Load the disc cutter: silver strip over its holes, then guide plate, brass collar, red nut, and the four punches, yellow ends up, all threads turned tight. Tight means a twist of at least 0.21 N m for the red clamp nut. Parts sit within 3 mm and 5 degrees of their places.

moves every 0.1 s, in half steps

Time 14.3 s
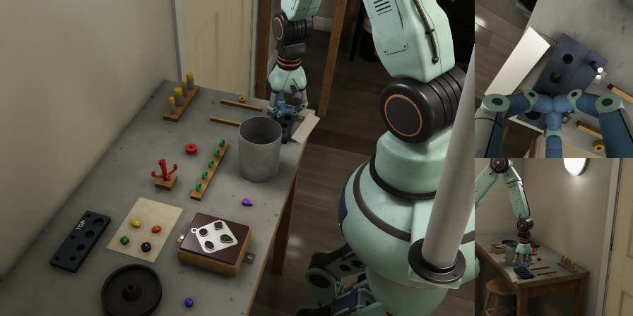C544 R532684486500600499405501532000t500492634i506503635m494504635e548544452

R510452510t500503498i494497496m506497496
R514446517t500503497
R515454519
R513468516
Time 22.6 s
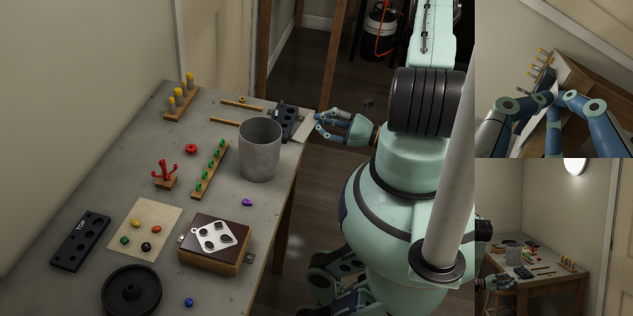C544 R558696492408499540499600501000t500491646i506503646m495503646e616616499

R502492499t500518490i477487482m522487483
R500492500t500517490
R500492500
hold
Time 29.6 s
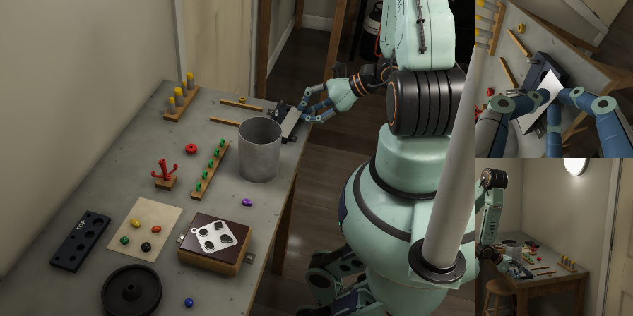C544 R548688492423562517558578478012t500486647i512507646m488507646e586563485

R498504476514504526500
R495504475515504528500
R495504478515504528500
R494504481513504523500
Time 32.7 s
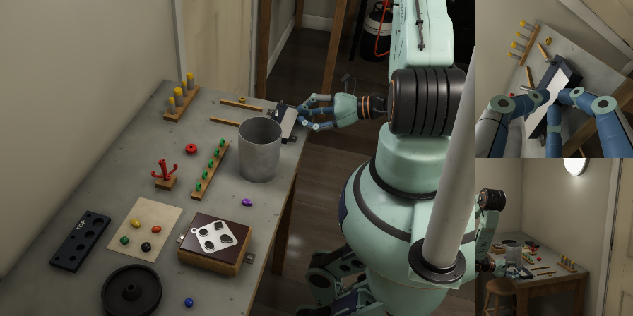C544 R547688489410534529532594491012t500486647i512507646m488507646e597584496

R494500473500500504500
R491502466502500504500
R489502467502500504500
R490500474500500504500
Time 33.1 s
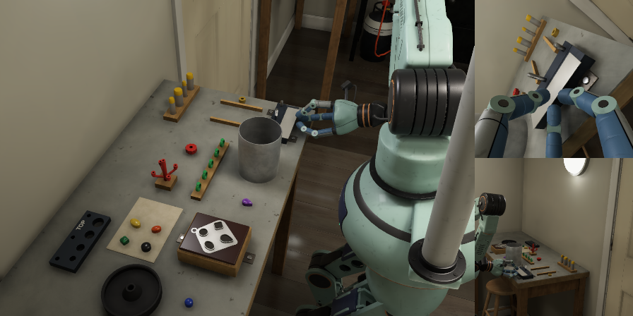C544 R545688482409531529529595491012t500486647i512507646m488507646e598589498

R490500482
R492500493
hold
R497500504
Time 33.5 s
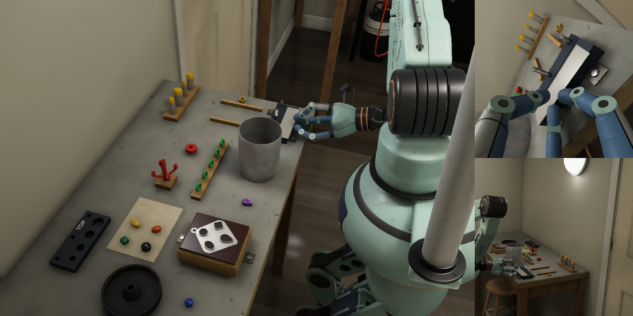C544 R543688480409530529528596491012t500486647i512507646m488507646e597591499

R497500506
R497500506
R498500505
R498500505
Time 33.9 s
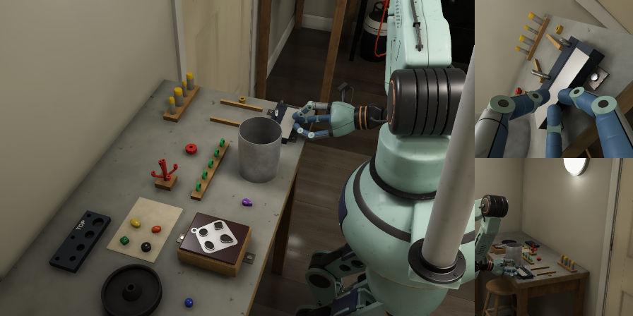C544 R543688481409530529528596491012t500486647i512507646m488507646e595590499

R498500505
R498500505
hold
hold
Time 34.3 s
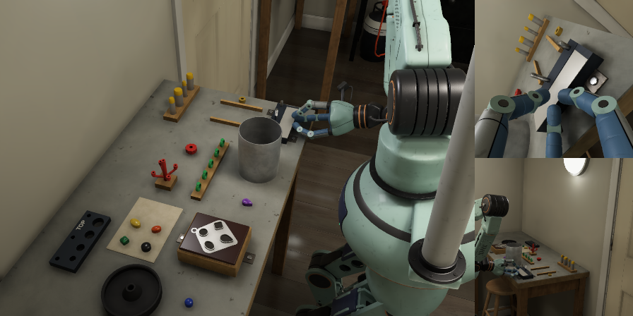C544 R542688483409530529528596491012t500486647i512507646m488507646e594590499

hold
R498500501
hold
R497500499
Ri500500501
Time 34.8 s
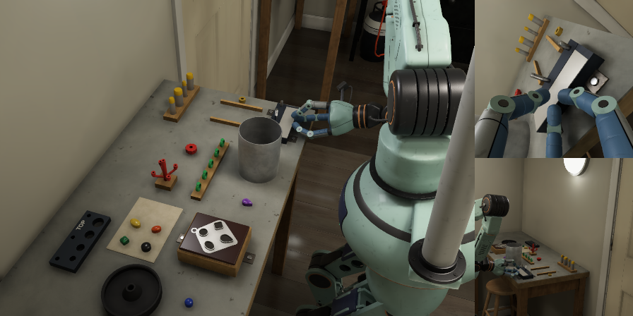C544 R542688483409530529528596491012t500486647i512507646m488507646e594590499

R502500499
R506500499500498500500i501500501
R508494498497492499500
R508486498493486495500
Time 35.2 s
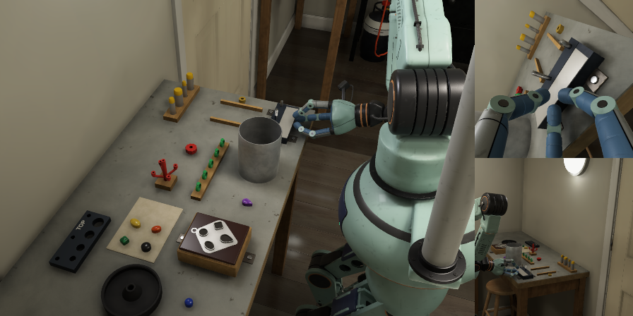C544 R543687482408531525529595491013t500486647i512507647m488507646e596588498

R505484497490478490500
R500486496487472484500
R496488493486470483500
R493490492487470480500
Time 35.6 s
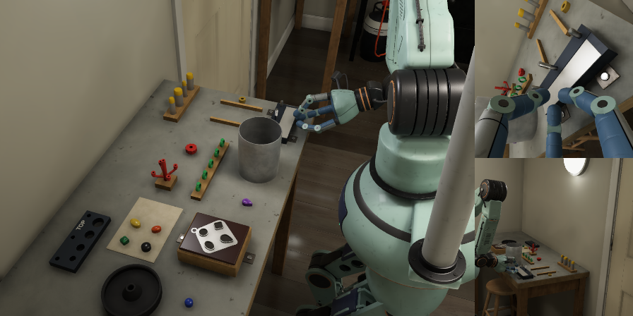C544 R543684480410543503542590489013t500486647i513507647m488507646e592574492

R492492493488472479500
R491492491489474476500
R490492490490474474500
R486492487492474473500
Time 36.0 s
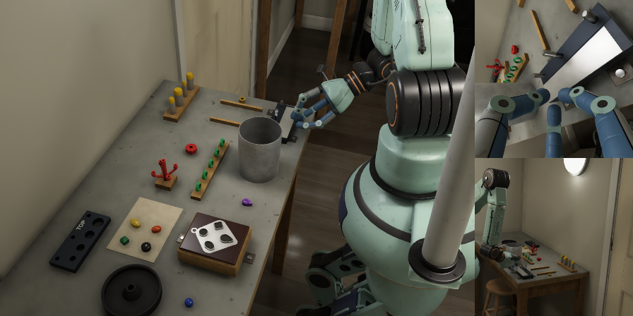C544 R541683477421558482560579493013t500486647i513507647m488507646e581562484

R485494485493478472500
R481494483497480470500
R479494479501482468500
R478496476502484467500
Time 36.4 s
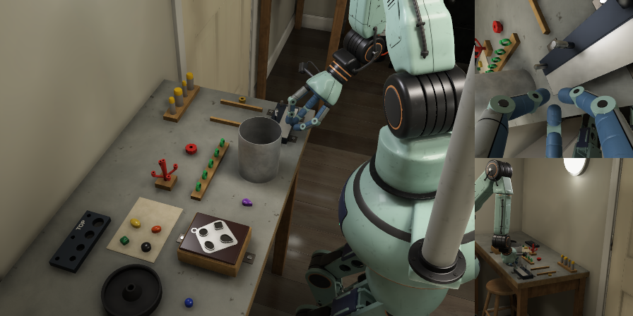C544 R538682473440575471578563502013t500486647i513507647m488507646e569552474

R474500473504488466500
R473502472508492466500
R469506469511496466500
R468510467512502468500
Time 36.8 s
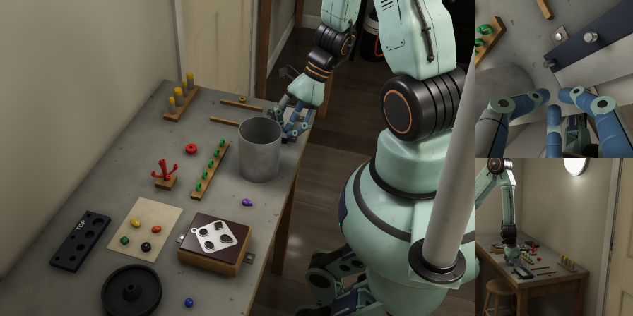C544 R532684467463589474591541509013t500486647i513507647m488507646e558545461

R473514476508504477500
R481518486505504488500
hold
R499504498
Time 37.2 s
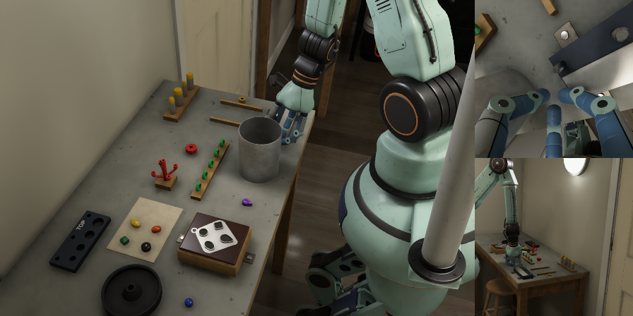C544 R528687464470593478594533508013t500486647i513507647m488507646e551545456

hold
hold
R499500503
R497500504
R498500505
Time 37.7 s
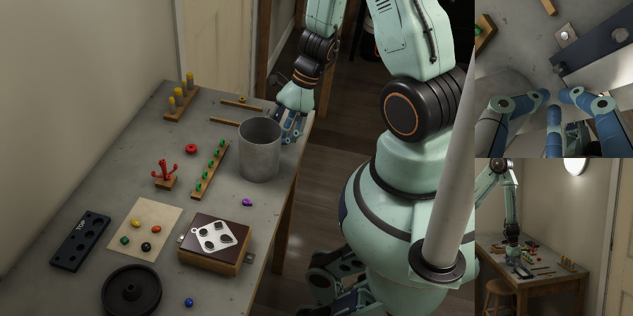C544 R528687464469592477594533508013t500486647i513507647m488507646e552545456

R500500504
R502500504
R502500504
R500500504i501500500
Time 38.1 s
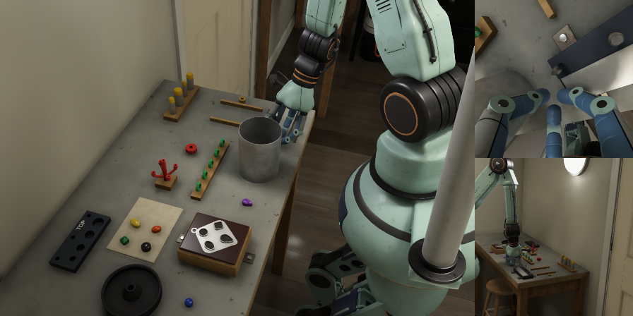C544 R528687465469592477594533508012t500486647i512507646m488507646e552545456

R500500504
Ri501501500
hold
hold
R501500502
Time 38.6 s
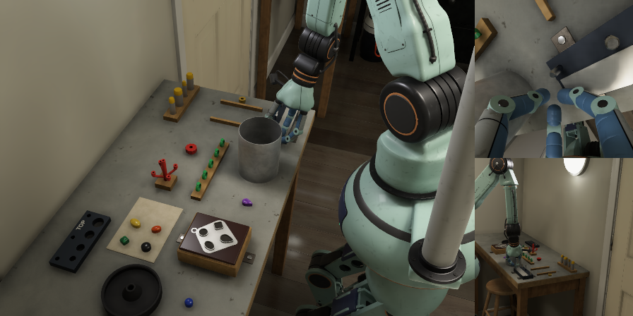C544 R528687465469592477594533508012t500486647i512507646m488507646e552545457

R502502504
Ri501501501
R500500500
R500496500i503502502
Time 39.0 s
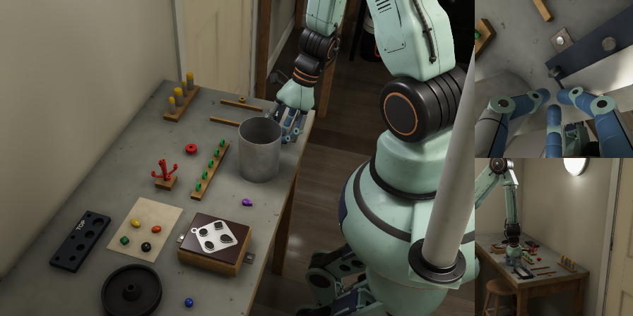C544 R529687466469592477594533508012t500486647i511507646m488507646e552545457

R499492498
R499484498i501501501
R502474499i499500500
R502468499i499499499
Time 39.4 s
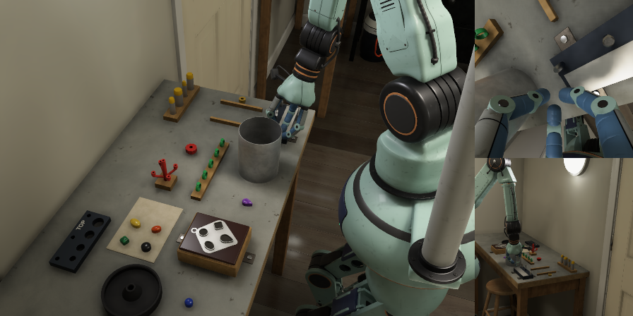C544 R529682466469593478594533508013t500486647i513508647m488507646e554542454

R499466498
R497470499
R500478500
R500488500
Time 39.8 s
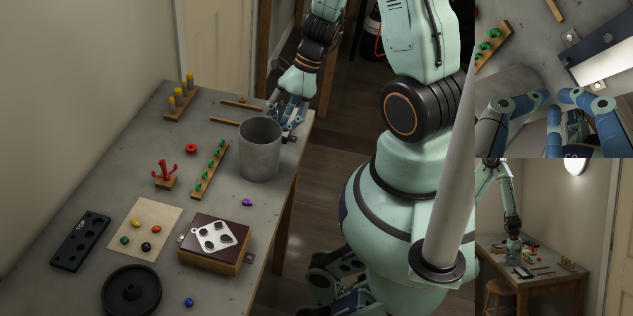C544 R529676465469593478594533508012t500486647i512507646m488507646e557538448

hold
hold
hold
R493476508503496501500t500488500i510506500m489506500
R485448515505488502500t500477500i521512500m479512500
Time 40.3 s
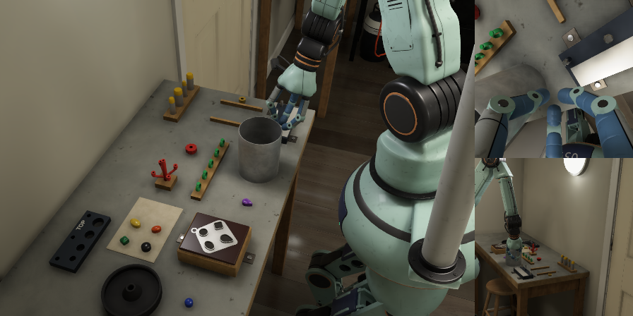C544 R528674466470593478594533509016t500484647i513508646m487508646e558537446

R471428514509480504500t500471500i530517500m470517500
R453422510512472505500t500468500i533519500m468518500
R434430493515464506500t500474500
R421444477516458507500t500483499
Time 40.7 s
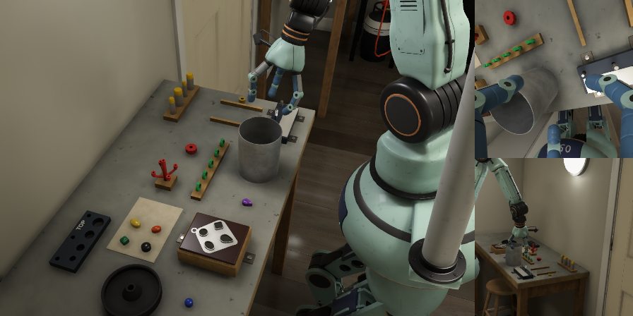C544 R519658467471594480589534531091t500447647i547527647m454527647e562531432

R415462462518454508500
R413474454520450507500
R416486448521448509500
R421494448522446511500
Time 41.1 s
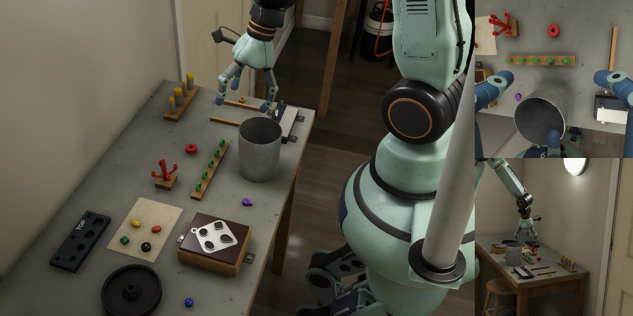C544 R500652458473595484569531566104t500440646i552530647m449530646e560530426

R426498449521446509500
R428502448519446510500
R432504446520444512500
R435506449522446511500
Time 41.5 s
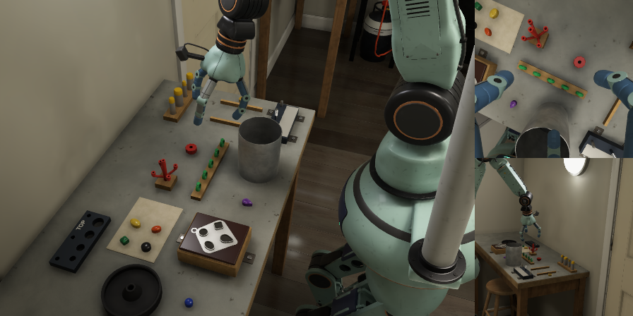C544 R484652446472595488533521592104t500440646i552530647m449530646e556531424

R437508448521446509500
R437510448521448509500
R439512447521448509500
R438514445521446509500
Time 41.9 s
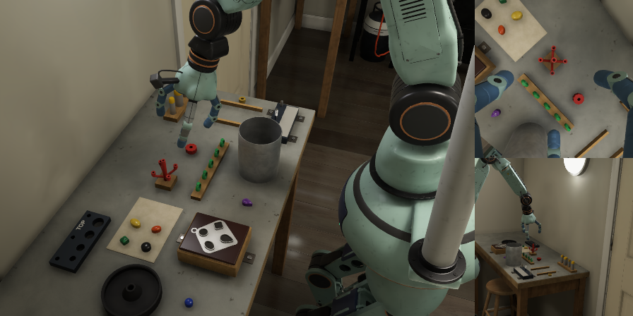C544 R470654435470595493493505600104t500440646i552530647m449530646e548534422

R438514445521446509500
R436516442522444511500
R435518440522444511500
R435520440521446509500
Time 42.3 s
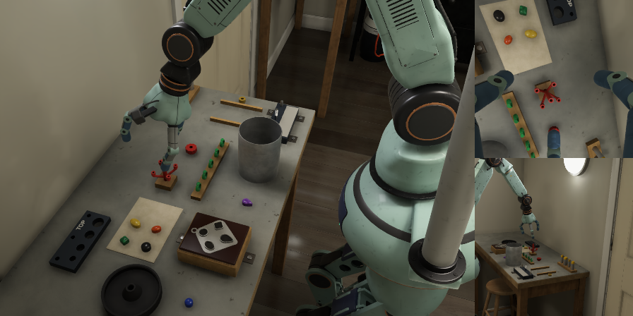C544 R456658422466594496453487587104t500440646i552530647m449530646e539538418

R433524436519448510500
R430528431519448510500
R430530431518452508500
R432534430518456508500
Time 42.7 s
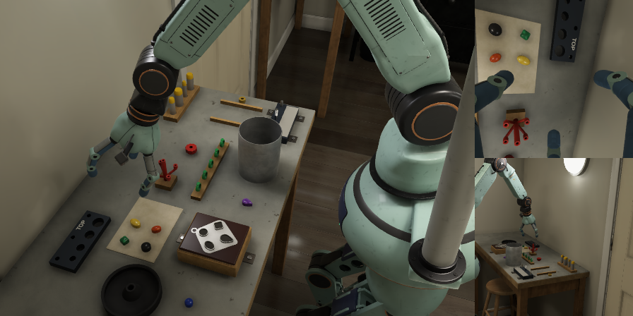C544 R441664407462593496425472560104t500440646i552530647m449530646e527546413

R436538433516462507500
R437542436513466507500
R450538447507476505500
R464534460505484504500
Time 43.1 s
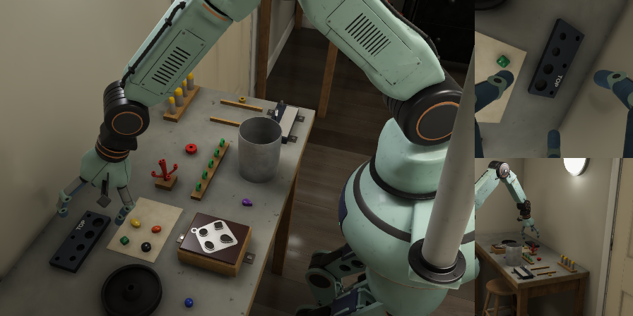C544 R428672394460591496414464536104t500440646i552530647m449530646e516556407

R480522477
R491514487501498502500
hold
hold
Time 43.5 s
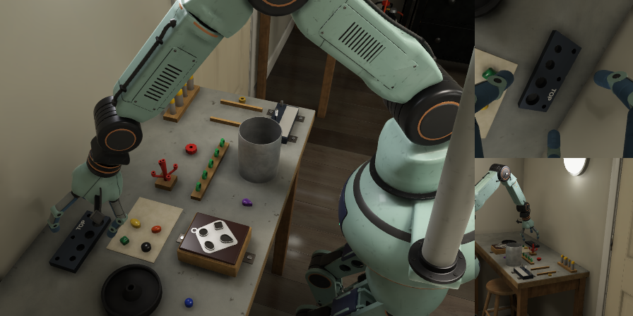C544 R425676390459591495413462533104t500440646i552530647m449530646e513559405

R500500500
hold
R498502501501500497500
R493504499501498490500
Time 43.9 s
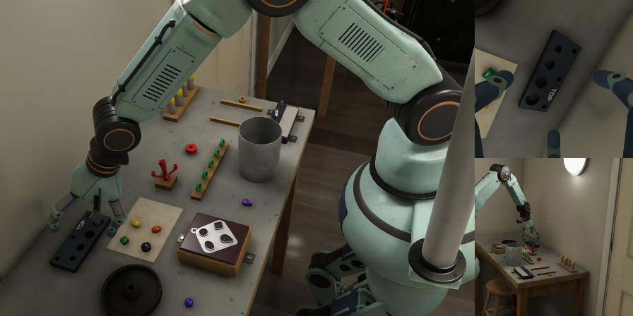C544 R424676390460592496413464533104t500440646i552530647m449530646e513560405

R486508499502498483500
R478512498503500476500
R475516496503500469500
R472520495504498466500
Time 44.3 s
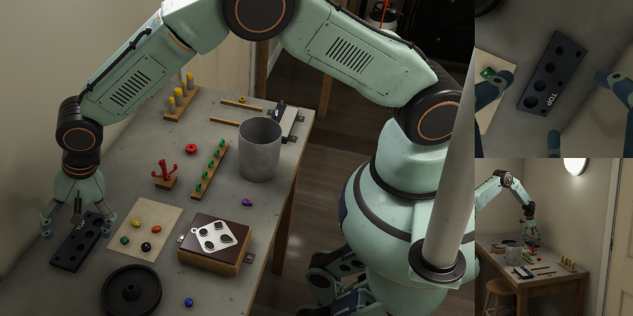C544 R420679389479598498407481531104t500440646i552530647m449530646e506568403

R472524495504498466500
R477536495503500469500
R482544496503500476500
R490544499
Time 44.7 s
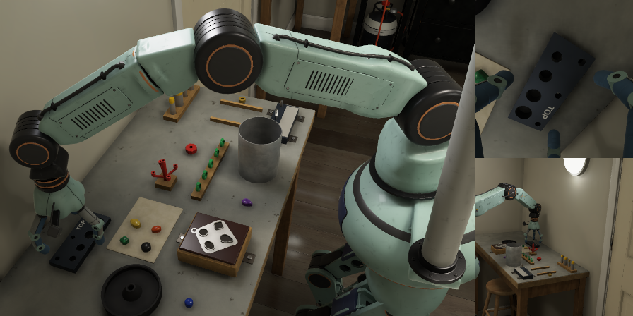C544 R416687389500600500405500530104t500440646i552530647m449530646e496589401

R498536501501500497500
R501520502
hold
hold
hold
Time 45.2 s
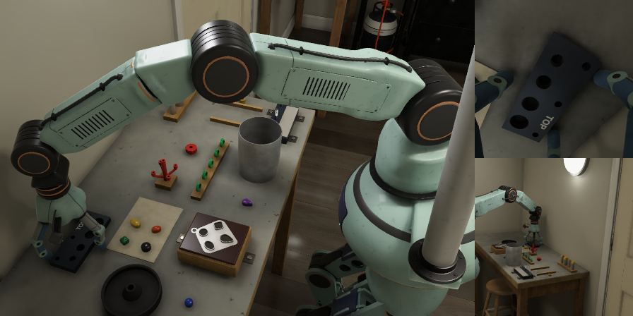C544 R416691389501600500405500530104t500440646i552530647m449530646e495594401

R500502500t500509500i495498500m505497500
R500506500
R500506500t500507500i495497500
Rt500501500i496497500m505497500
Ri495497500
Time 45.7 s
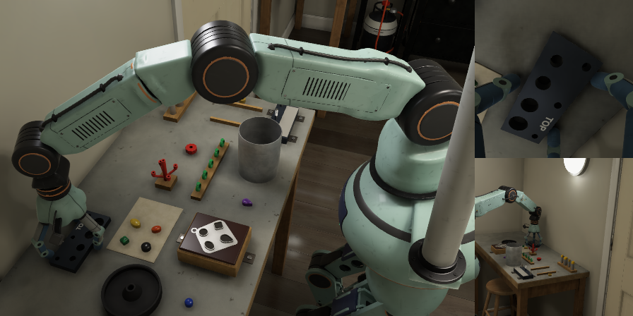C544 R416692389500600500405500530092t500448646i548528646m453527646e495594401

Rt500495500m505497500
Rt500495500i495497500m505497500
Ri495497500
Rm505497500
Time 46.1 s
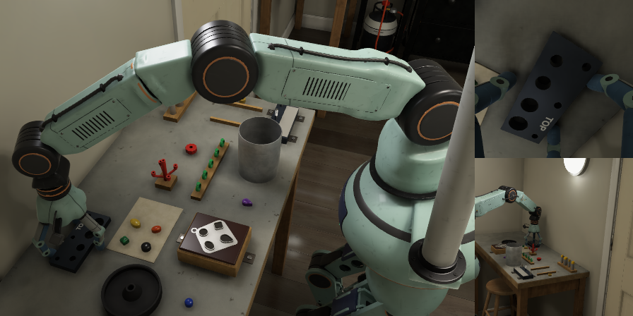C544 R416692389500600500405500530088t500443646i543525646m458524646e495594401

Ri495497500
Rm500500501
Ri496497500m499500500
Ri496497500
Ri496497500
hold
Rt500504500i497498500m504498500
Rt500513500i487492498m514492498
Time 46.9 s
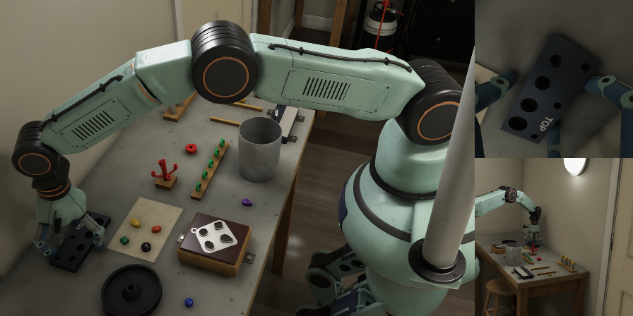C544 R416692389500600500405500531085t500444646i540524646m459524646e495594401

Rt500522498i476485494m525486494
Rt500526496i470481489m530482490
Ri477484491m522485492
R500498500t500532492i481481491m519481491
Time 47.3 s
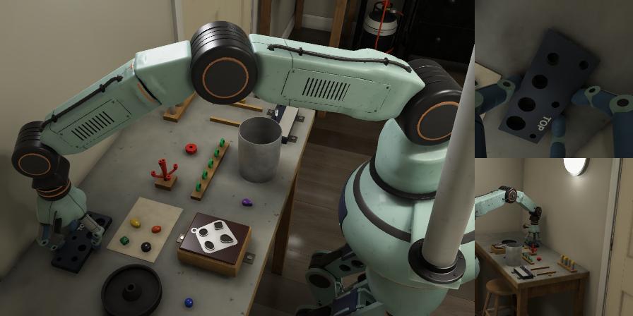C544 R416692389501600500405501530053t500451647i520519642m480519643e495594401

R500486500t500533491i488481494m512481494
R500472500t500530492i491480494m509480494
R501450502i492479493m508479493
R505430504499500503500
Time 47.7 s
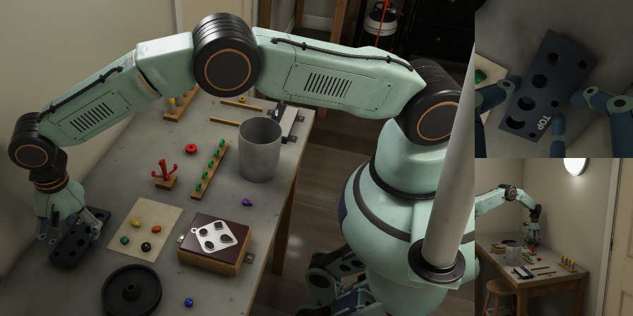C544 R417685389500600500405500530052t500451646i519518644m481518644e496591401

R514404513499500510500i493478493m507478493
R527388524498502517500
R544390538498502522500i494478493m505478493
R559404550498500526500i495479494
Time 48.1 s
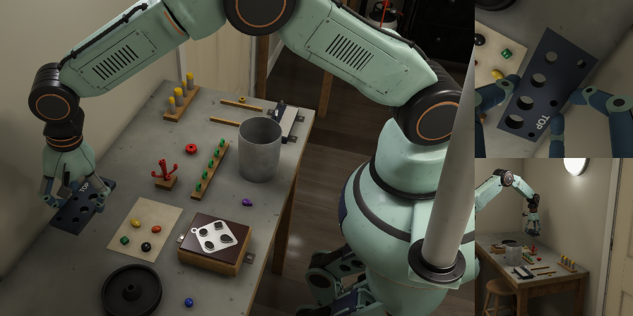C544 R423664395486599499406487531052t500449646i519517644m480516644e507567405

R571422559499500528500i496479494m504478494
R581434567501500527500i497479494m503479494
R585452572504500523500i498478494m503479494
R590462576504502520500i499479495m502479494
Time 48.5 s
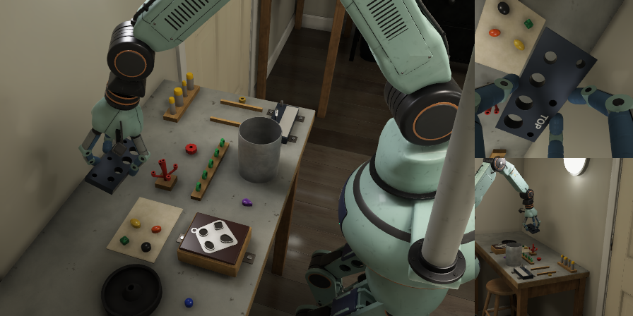C544 R440652410465594500411467531052t500448646i519515644m480515644e529544413

R590474576505502513500
R590482576507502508500
R590488576507502501500
R589492574509502495500
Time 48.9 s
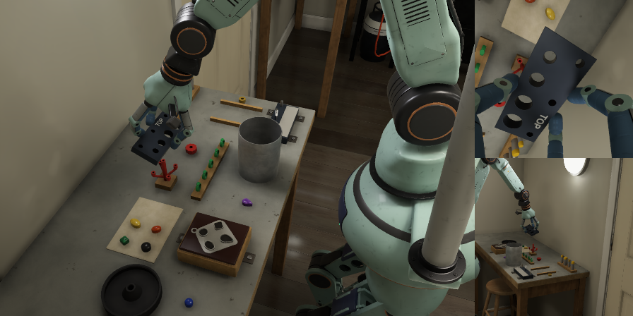C544 R459649427460591505413460530052t500447646i519515644m479515644e547534417

R590494576510502492500
R590496576510502492500
R590496576508502493500
R588496577508502493500
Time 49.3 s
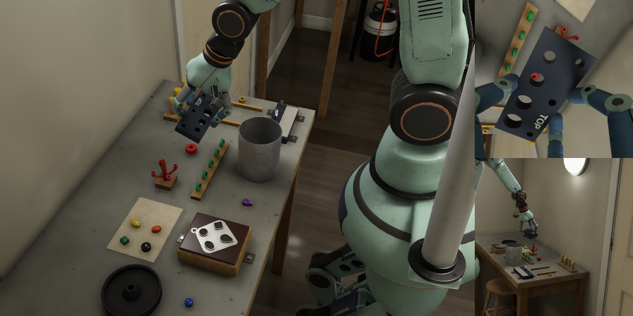C544 R479649444463592511412461529052t500447646i519515644m480514644e559530418

R588496577508502489500
R590496576506502485500
R587498575503502480500
R587498575500502475500
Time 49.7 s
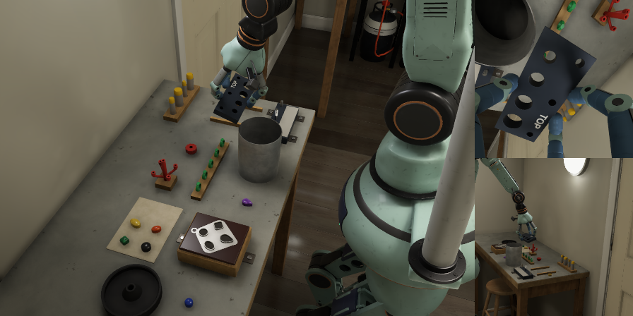C544 R499649461473595514409470528052t500447646i519515644m480515644e567528418

R586504578493502472500
R585512576489502472500
R585526576487502473500
R581542572486502475500
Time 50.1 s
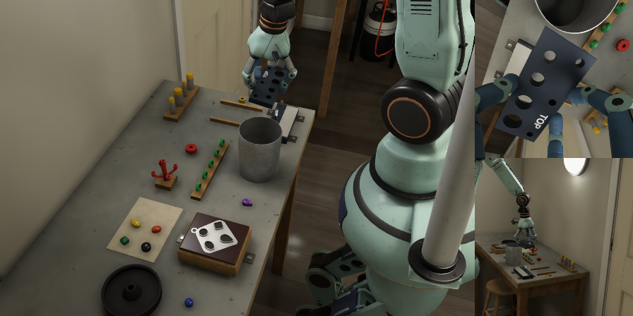C544 R518654477491599507405490531052t500447646i519515644m480515644e563529424

R569564563487500480500
R554580548490500485500
R534580529493500492500
R518572513
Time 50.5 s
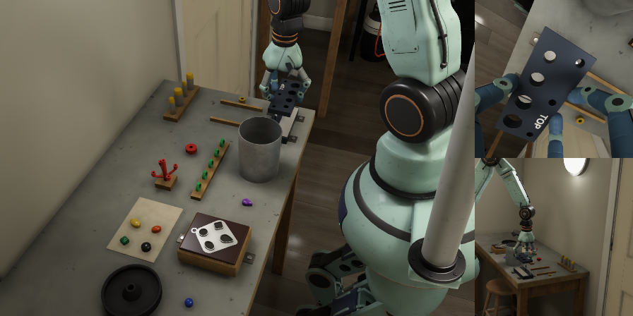C544 R528671486499600500405499531052t500447646i519515644m480515644e555536441

R506548503
R501524502
R500508500
R502500499499500498500
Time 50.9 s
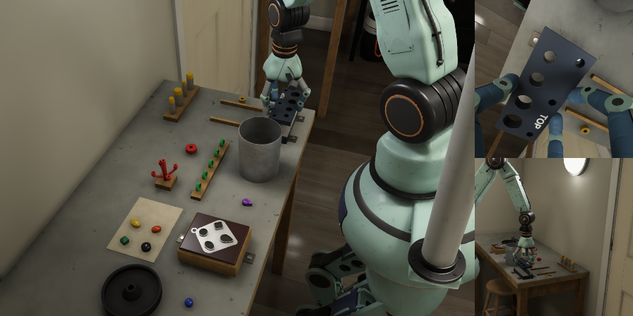C544 R529676486499600500405499531052t500447646i519515644m480515644e551540446

hold
hold
R492498502i500479495m502480495
R487502505499500498500
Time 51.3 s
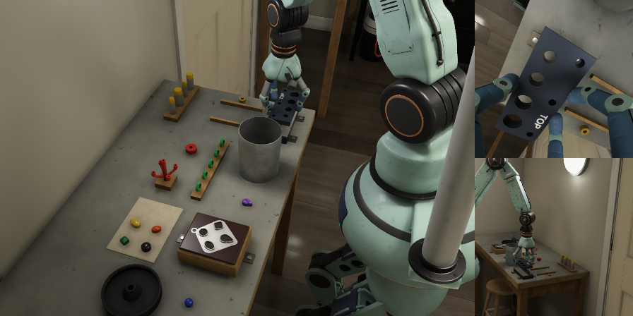C544 R528677486500600500405500531052t500447646i520515644m480515644e551540446

R489502504
hold
hold
hold
